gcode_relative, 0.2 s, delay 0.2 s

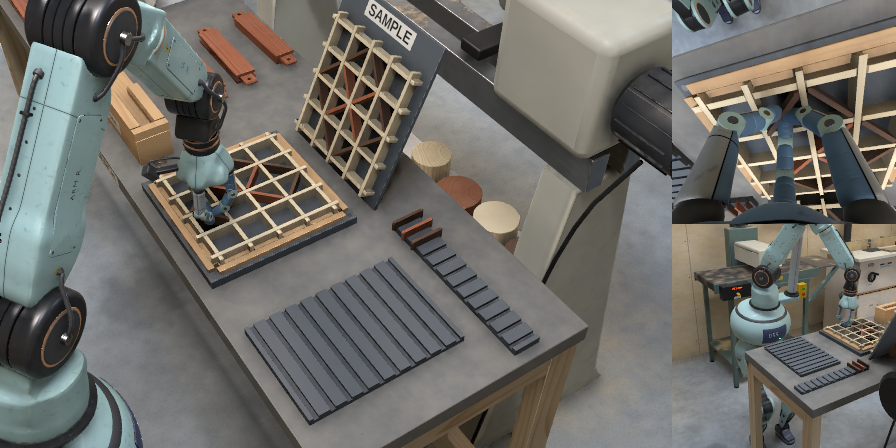R 329 235 47, -2 -2 -100, 71 70 -3, 0, tips 0 -11 146, 5 5 145, -5 5 145. Base. Camera -65 -781 1092, 38 59 -71, 84 -55 -1

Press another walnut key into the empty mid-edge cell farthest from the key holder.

G91 G1 X-0.2 Y-0.4 Z-2.8 A0.0 B0.0 C0.0 S29.1
